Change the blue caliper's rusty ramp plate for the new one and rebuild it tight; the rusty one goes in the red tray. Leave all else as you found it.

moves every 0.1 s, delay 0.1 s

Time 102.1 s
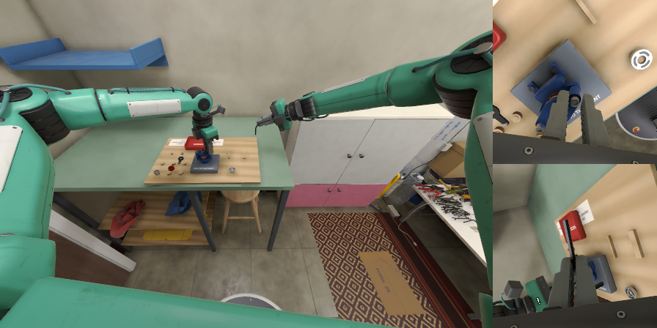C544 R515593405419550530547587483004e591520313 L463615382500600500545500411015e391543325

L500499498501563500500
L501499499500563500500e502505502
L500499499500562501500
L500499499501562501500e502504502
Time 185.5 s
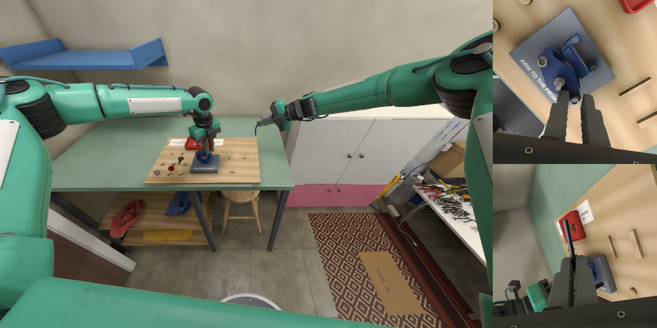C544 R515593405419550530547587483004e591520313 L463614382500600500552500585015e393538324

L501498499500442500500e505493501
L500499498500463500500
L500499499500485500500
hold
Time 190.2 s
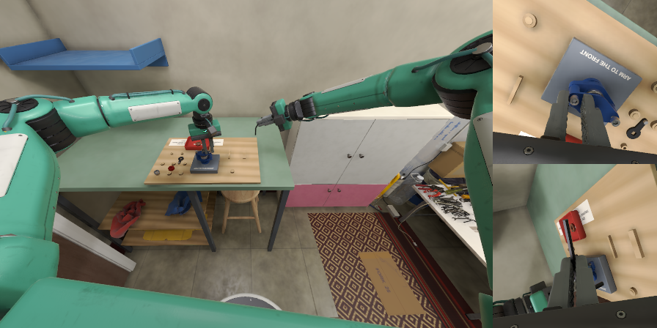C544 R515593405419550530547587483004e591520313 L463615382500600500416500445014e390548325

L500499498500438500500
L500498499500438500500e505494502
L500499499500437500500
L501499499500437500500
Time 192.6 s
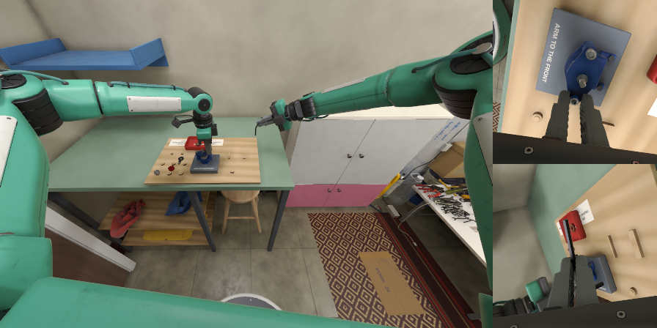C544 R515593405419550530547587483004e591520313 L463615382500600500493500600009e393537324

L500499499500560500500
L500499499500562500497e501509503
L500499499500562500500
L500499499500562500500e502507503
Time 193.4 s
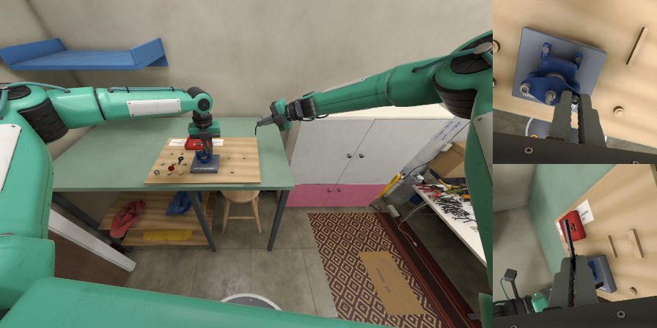C544 R515593405419550530547587483004e591520313 L463615382500600500600500491008e391542324

L500499499500562501500
L500499499500562501500e503506503
L500499499500563500500
L500499499500563500500e500506501
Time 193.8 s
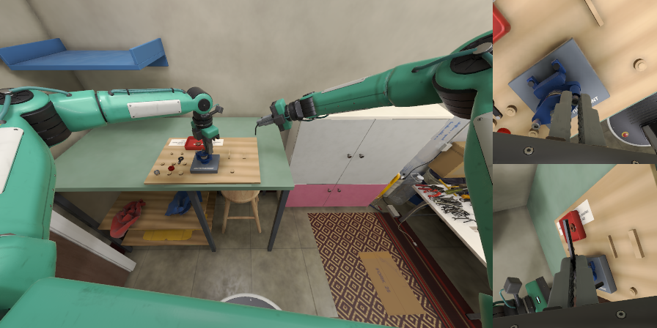C544 R515593405419550530547587483004e591520313 L463615382500600500555500416008e391545325

L500499499500562500500
L500499499501562500500e502504502
L500499499501562500500
L500499499500563500500e502505502
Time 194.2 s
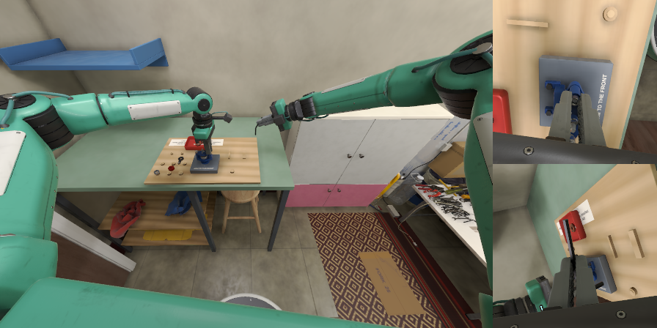C544 R515593405419550530547587483004e591520313 L463615382500600500469500405008e390547325

L500499499500563501500
L500499499500563500500e501504501
L500499499500562500500
L500499499500562500500e501504501
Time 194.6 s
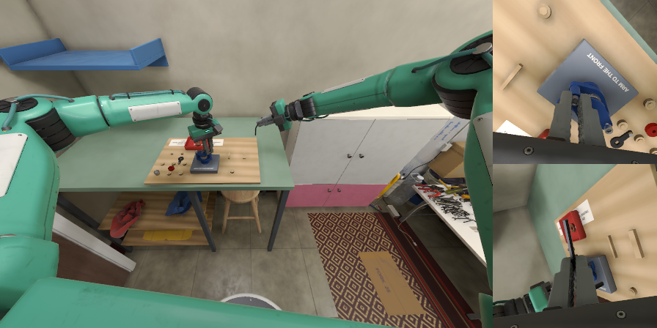C544 R515593405419550530547587483004e591520313 L463615382500600500406500465008e390548325

L500499499501562500500
L500499499501559500500e501503501
L500499499500538500500
L500499499500515500500
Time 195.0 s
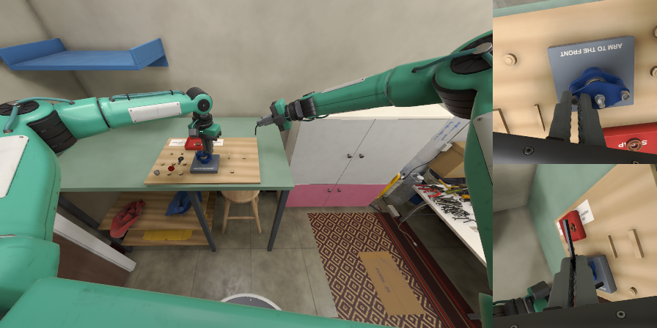C544 R515593405419550530547587483004e591520313 L463615382500600500412500547008e390549325

hold
hold
L500499499500475500506
L500499499500450500500e504497502
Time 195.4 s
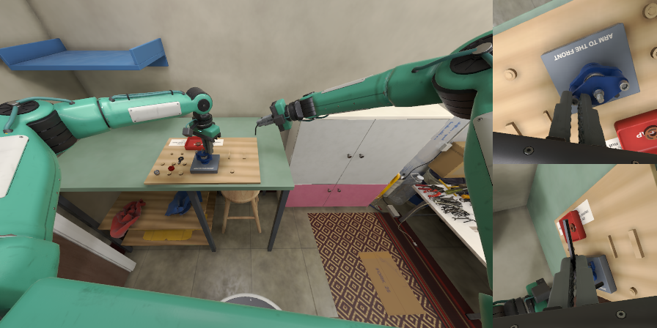C544 R515593405419550530547587483004e591520313 L463615382500600500413500549010e390550325

L500499499500438500500
L501498499500438501500
L501499498500437500500e504497502
L501499498500437500500
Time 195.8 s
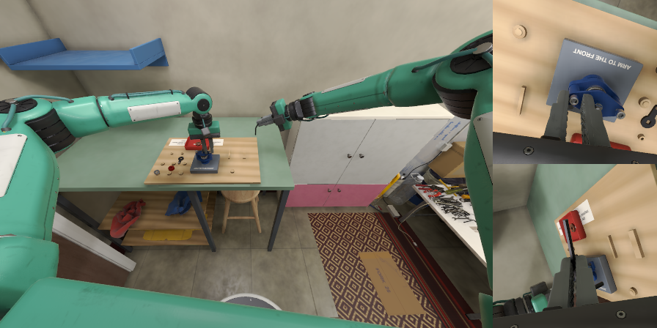C544 R515593405419550530547587483004e591520313 L463615382500600500406500465014e390548325

L500498499500437500500
L501498499500438500500e503496501
L501499499500438500500
L501499499500437500500e505494502
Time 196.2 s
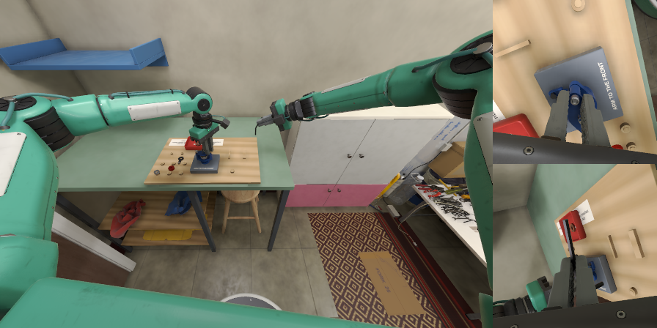C544 R515593405419550530547587483004e591520313 L463615382500600500469500405014e390546325

L500499499500437500500
L500498499500437500500
L500499498500437500500e504498502
L500499499500437500500
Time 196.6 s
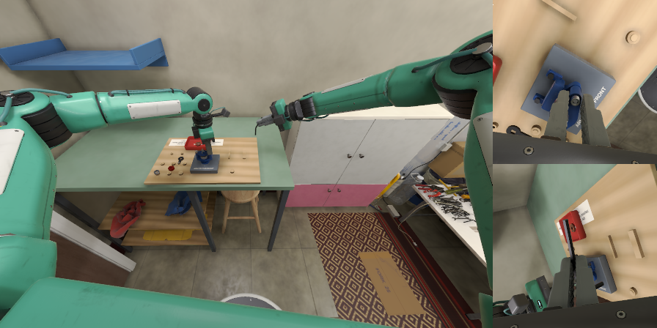C544 R515593405419550530547587483004e591520313 L463615382500600500555500417014e391544325

L501499499500438500500e504494501
L501499499500438500500
L500499499500437500500e504494501
L500499499500437500500
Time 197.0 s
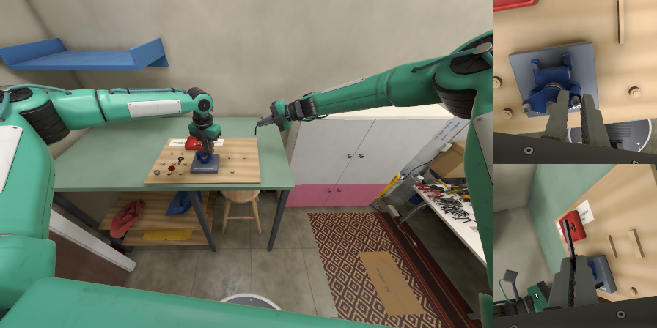C544 R515593405419550530547587483004e591520313 L463615382500600500600500491014e391542325

L500499499500437500500e504495501
L501499498500438500500
L501498499500438500500e505493501
L501498499500437500500
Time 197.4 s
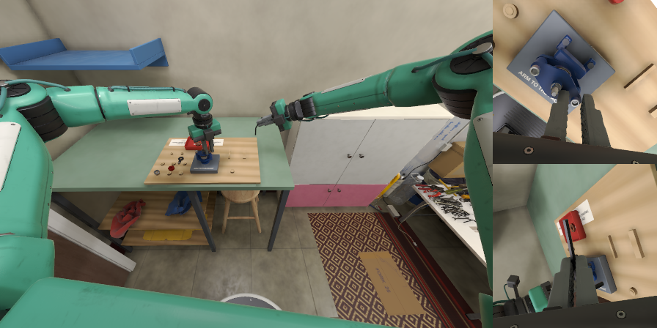C544 R515593405419550530547587483004e591520313 L463615382500600500569500572014e392539324

L501498499501437500500e505493501
L500499498501442500500
L500499499500463500500
L500500499500485500500
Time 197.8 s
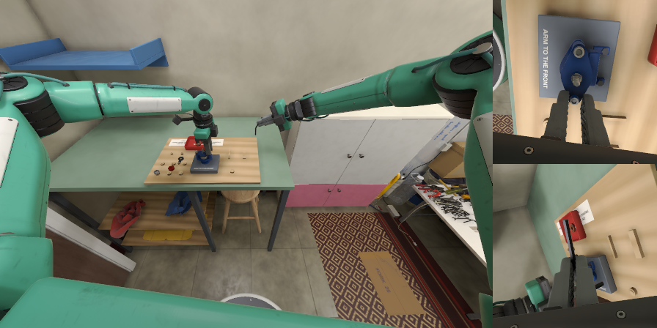C544 R515593405419550530547587483004e591520313 L463615382500600500492500600014e393537324

hold
hold
L500498498500523500486e501502501
L500498498500546500500
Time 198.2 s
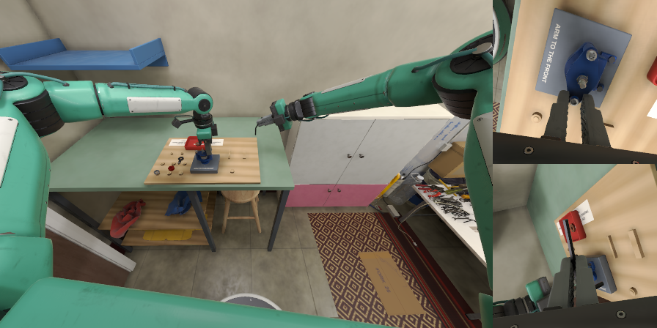C544 R515593405419550530547587483004e591520313 L463615382500600500489500599014e393537324

L501498499500558500500e500508502
L501498499500558500500
L501498499500558500500e500508502
L500498499500558500500
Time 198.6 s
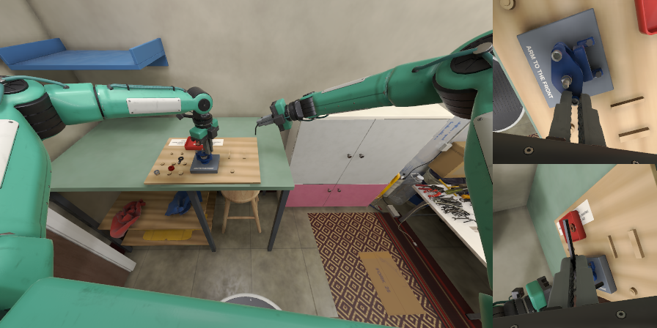C544 R515593405419550530547587483004e591520313 L463615382500600500564500577008e392540324

L500498499500558500500e501506502
L500498499500558500500
L500498499500559500500e502504502
L500498499500558500500
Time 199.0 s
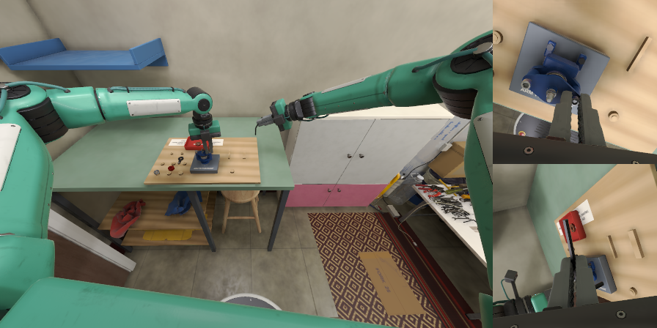C544 R515593405419550530547587483004e591520313 L463615382500600500600500504008e391542324

L500498499501558500500
L500498499501558500500e501506502
L500498499500558501500
L500498499500558501500
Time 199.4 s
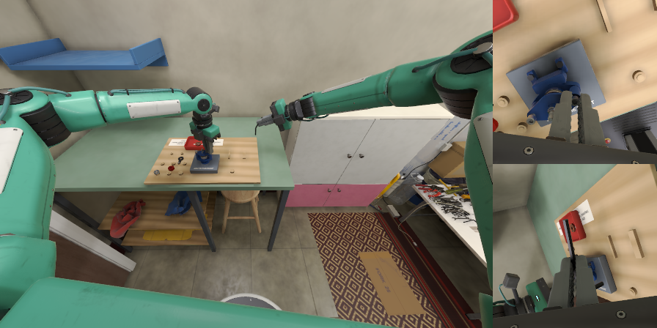C544 R515593405419550530547587483004e591520313 L463615382501600500570500428008e391544325

L500498499500558500500e502505502
L500498499501558500500
L500498499501558500500e501503501
L500498499500558500500
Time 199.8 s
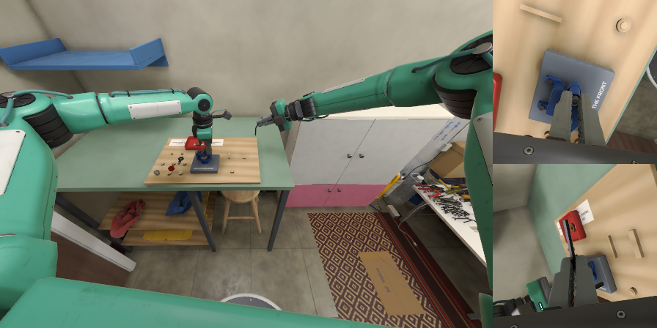C544 R515593405419550530547587483004e591520313 L463615382500600500493500400008e390546325

L500498499500558500500e502505502
L500498499501558500500
L500498499501559500500e501503501
L500498499501555500500
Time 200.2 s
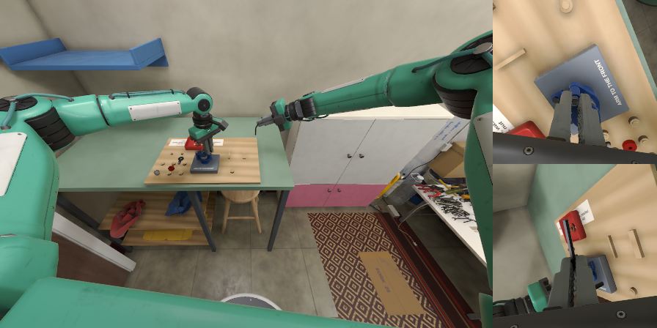C544 R515593405419550530547587483004e591520313 L463615382500600500422500438008e390548325

L500498499500535500500
L500498499500514500500
hold
hold
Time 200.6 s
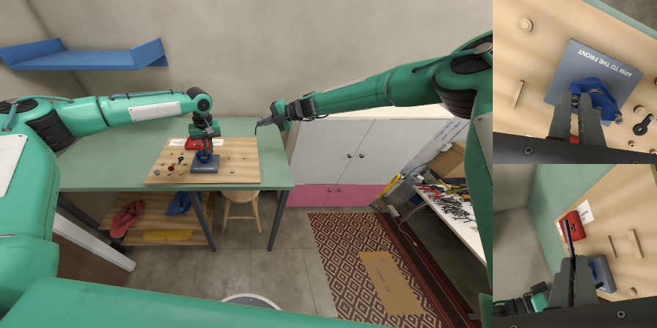C544 R515593405419550530547587483004e591520313 L463615382500600500403500475009e390549325

L500498498500500501510
L500498498500500501506
L501498499500497500500
L501496499500482500500
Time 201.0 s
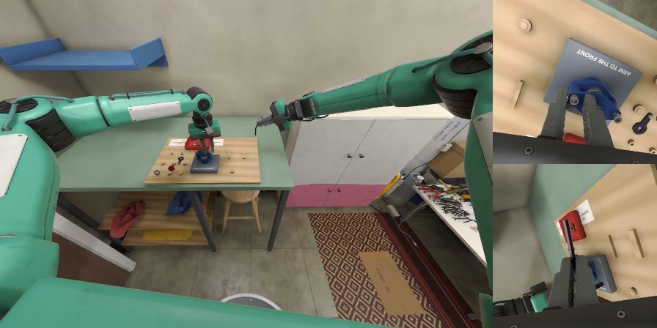C544 R515593405419550530547587483004e591520313 L463615382500600500403500474014e390548325

L501493499500466500500e502494500
L501490499500457500500e504492501
L500489499500454500500e502493500
L500490498500454500500e503494501
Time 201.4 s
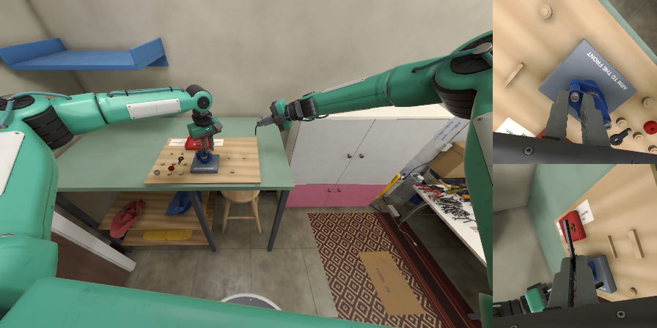C544 R515593405419550530547587483004e591520313 L463612382500600500426500432014e390546324

L500490498500453500500e502494500
L498491499500450500500e502494500
L495492499500446500500e500495499
L492494499500444500500e498496498
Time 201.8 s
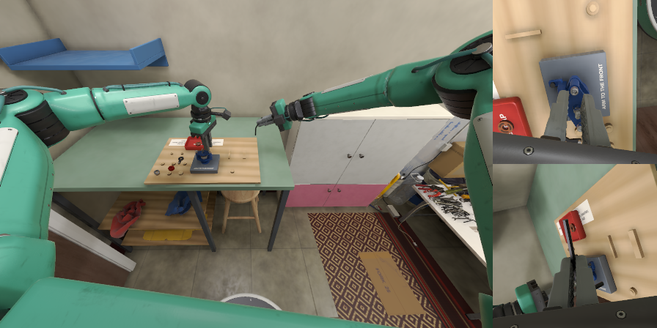C544 R515593405419550530547587483004e591520313 L462608382500600500488500401014e389543324

L490497498500444500500e497495497
L489499499500444500500e497496497
L489499499500444500500e496498497
L490499499500443500500e496498497
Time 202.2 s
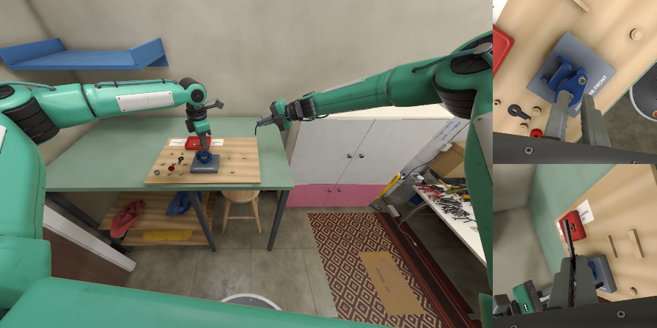C544 R515592405419550530547587483004e591520313 L458608382500600500563500422014e387540321

L490499499500443500500e497496497
L490499498500444500500e497496497
L490498498500444500500e497497497
L489499499500444500500e497497497
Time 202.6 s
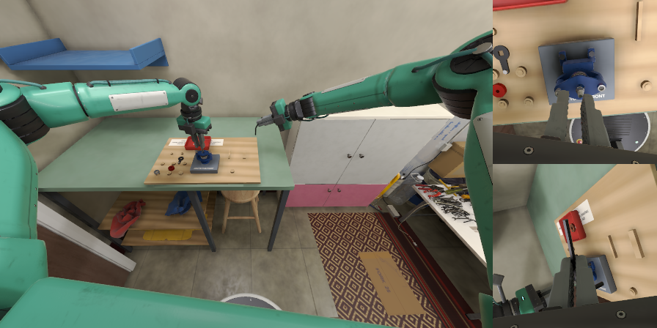C544 R515593405419550530547587483004e591520313 L454608382500600500600500493014e385539319

L490501499500444500500e498497498
L493504499500444500500e499498499
L496507499500444500500e502499501
L499509499500443500500e503500502
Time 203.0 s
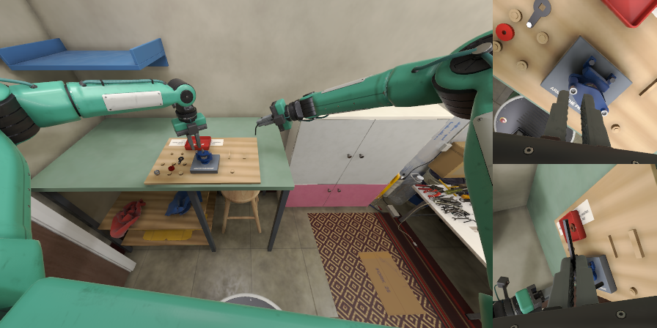C544 R515593405419550530547587483004e591521313 L450609382500600500574500567014e383537318

L500509499500443500500e504500503
L501509499500445500500e505498503
L501509499500450500500
L501505499501469500500
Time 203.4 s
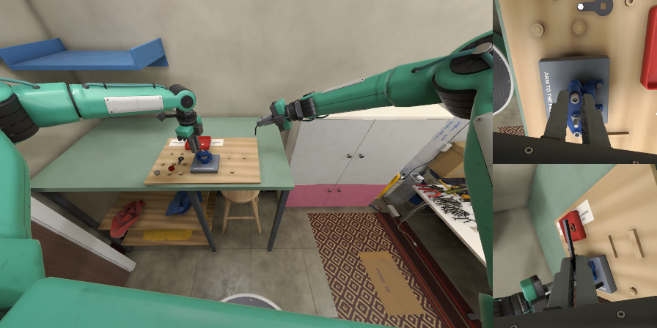C544 R515593405419550530547587483004e591520313 L449613382500600500504500600014e384536319

L500502499500488500500
L500499499500498500500
hold
L501498498501504500492
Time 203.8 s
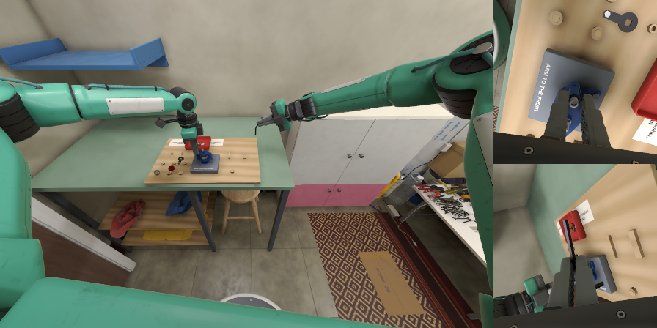C544 R515593405419550530547587483004e591520313 L449615382500600500485500599014e384537319

L501498498500525500500
L501499499500548500500e501505502
L501499499500560500500
L501499499500562500500
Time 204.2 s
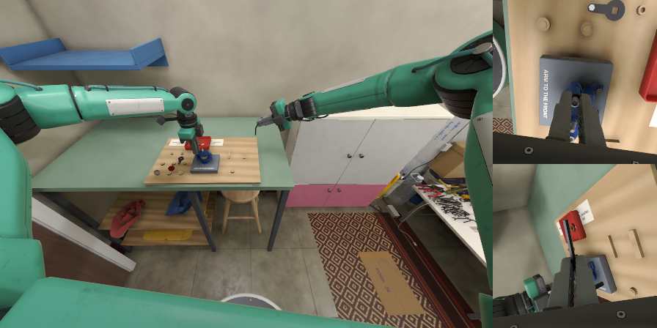C544 R515593405419550530547587483004e591520313 L449614382500600500529500596008e384538319

L501499499500563500497e501508503
L501499499500563500500
L501499499500562500500e501505502
L501499499500562500500
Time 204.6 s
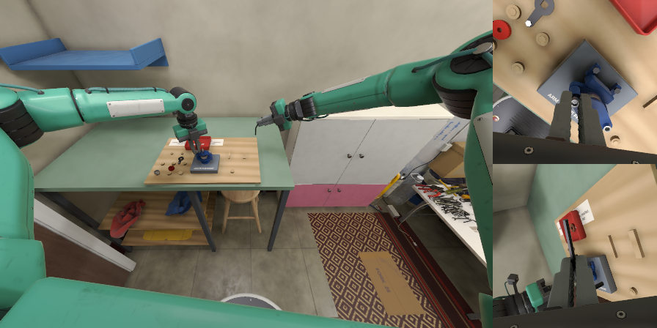C544 R515593405419550530547587483004e591520313 L450615382500600500593500537008e383541319

L501499499501563500500e501506502
L500499499501563500500
L500499499500562500500e501505502
L500499499500562500500
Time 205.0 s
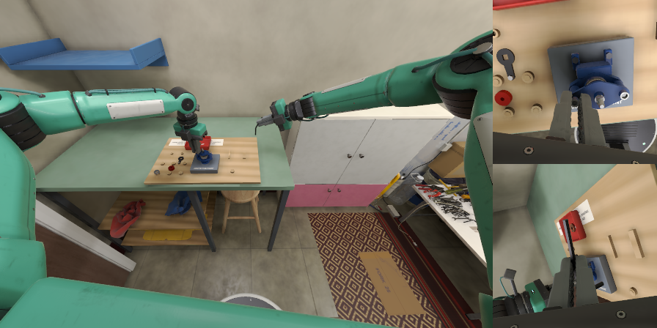C544 R515592405419550530547587483004e591520313 L450614382500600500587500450008e382543319

L500499499500563500500e501506502
L500499499500563500500
L500499499501562501500e502504502
L500499499501562500500
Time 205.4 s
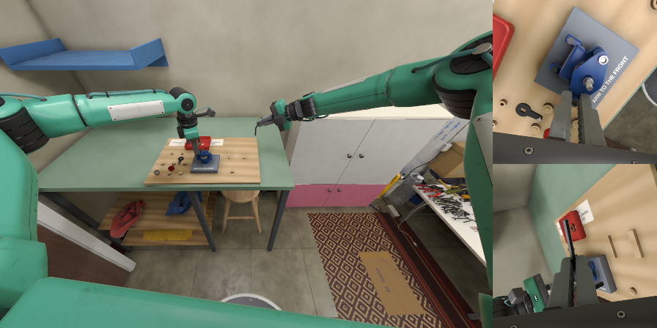C544 R515593405419550530547587483004e591520313 L449615382500600500515500401008e382545319

L500499499500562500500e502503502
L500499499500563500500
L500499499501563501500e502503502
L500499499501562501500
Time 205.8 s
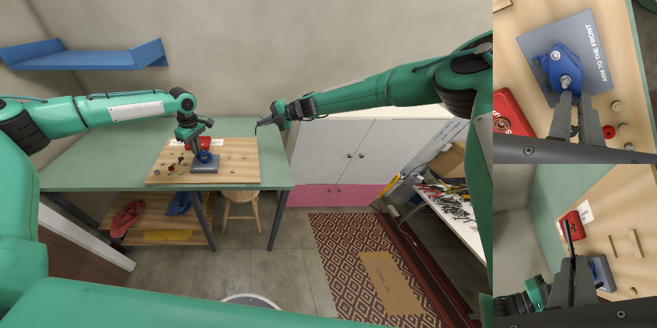C544 R515593405419550530547587483004e591520313 L449615382501600500432500426008e381547319

L500499499501562500500e502503502
L500499499500562500500
L500499499500563500500
L500499499500559500500e502503502
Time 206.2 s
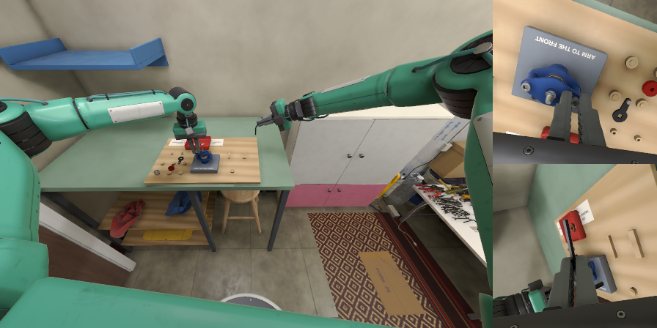C544 R515592405419550530547587483004e591520313 L449615382500600500400500507008e381549319

L501499499501538500500
hold
L501499499500502500500
hold
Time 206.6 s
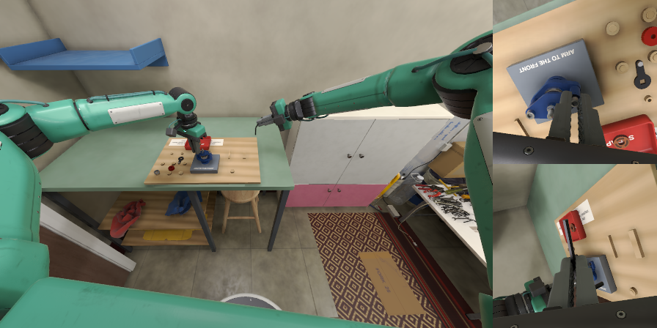C544 R515593405419550530547587483004e591520313 L450615382500600500413500550008e381549319

hold
L501499499500475500506
L501498499500450500500e503498502
L500498499500438500500
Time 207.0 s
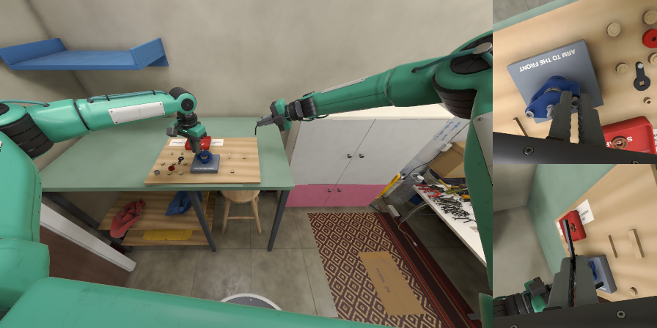C544 R515593405419550530547587483004e591520313 L450615382500600500404500529014e381548319

L500498499500438500500e503497502
L501499499500438500500
L501499499500437500500e504495502
L501499499500437500500
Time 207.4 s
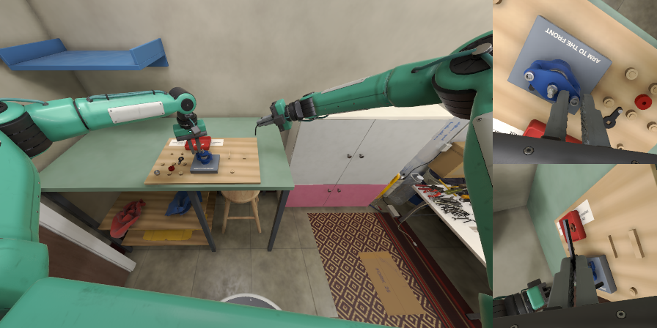C544 R515593405419550530547587483004e591521313 L450615382500600500418500443014e381547319

L501498499500438500500
L501498499500438500500e504496502
L500499498500437500500
L500499499500437500500
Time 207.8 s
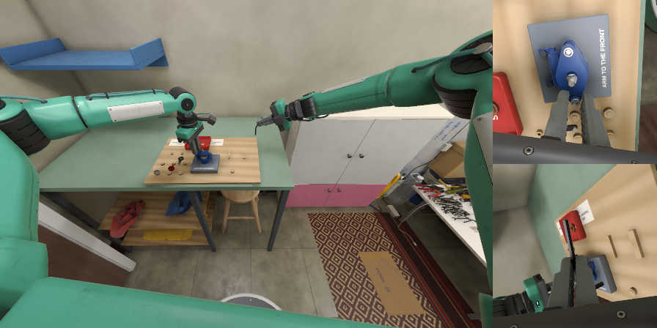C544 R515592405419550530547587483004e591520313 L450614382500600500493500400014e382545319

L501499499499437500500e505496503
L501499499499438500500
L501498499500438500500
L500499498500437500500e503496501
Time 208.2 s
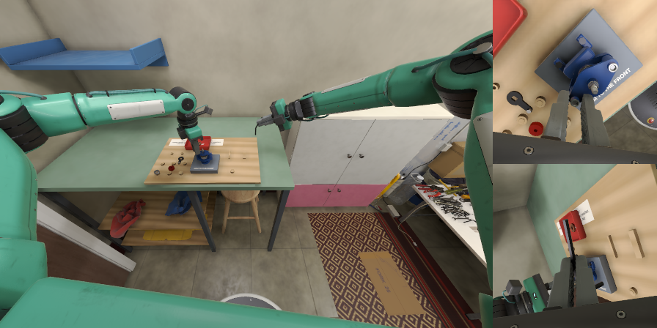C544 R515593405419550530547587483004e591520313 L450615382500600500574500433014e382544319

L500499499500437500500
L500499499500437500500e505493502
L501499499500438500500
L501498499500438500500
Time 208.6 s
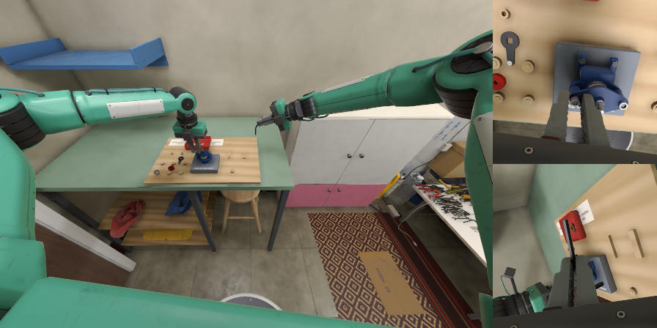C544 R515592405419550530547587483004e591520313 L449614382500600500599500516014e383541319

L501499499500437500500e504496502
L500499499500437500500
L500499498500438500500e505494502
L501499498500438500500
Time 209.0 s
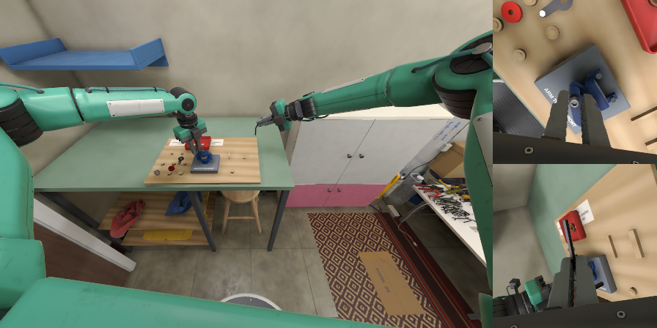C544 R515593405419550530547587483004e591520313 L449615382500600500549500587014e384539319

L501498499500442500500
L501498499500462500500e504497502
hold
hold
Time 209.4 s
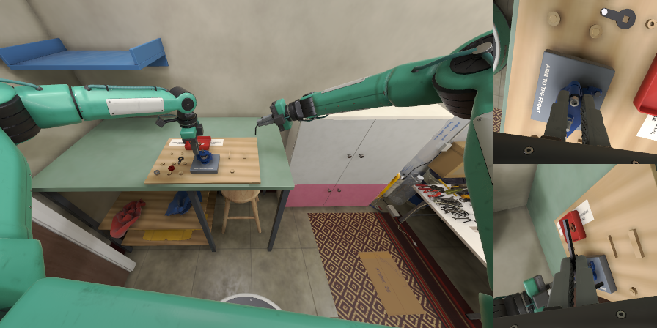C544 R515593405419550530547587483004e591520313 L450614382500600500484500599014e384537319

hold
L500499499500525500492
L500499499501550500500e501507503
L500500499501561500500
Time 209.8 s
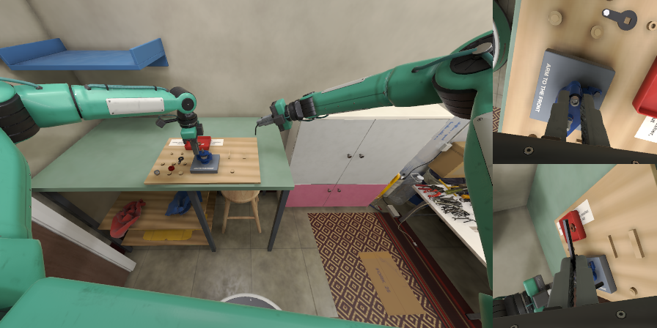C544 R515593405419550530547587483004e591520313 L449614382500600500507500600008e384538319

L500500499500562500500e501508503
L500500499500563500497
L500500499500562500500e502506503
L500500499500562501500
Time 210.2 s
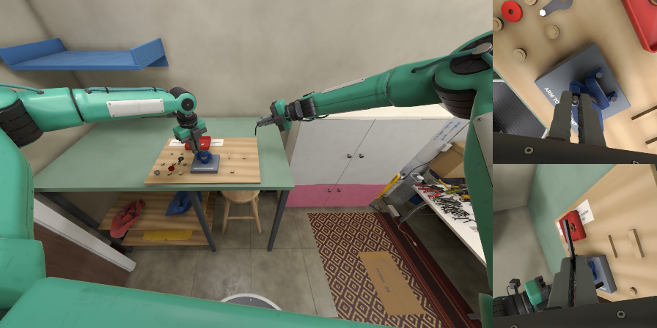C544 R515593405419550530547587483004e591520313 L449615382501600500582500557008e383541319

L500500499501563501500e502506503
L500500499500563500500
L501500499500562500500e501506502
L501500499500562500500
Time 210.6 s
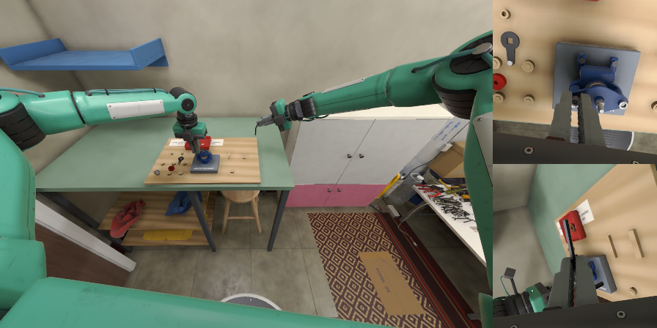C544 R515593405419550530547587483004e591520313 L449615382500600500596500472008e382543319

L501500499500563500500e501506502
L500500499500562500500
L501500499500562500500e502504502
L501500499500562500500
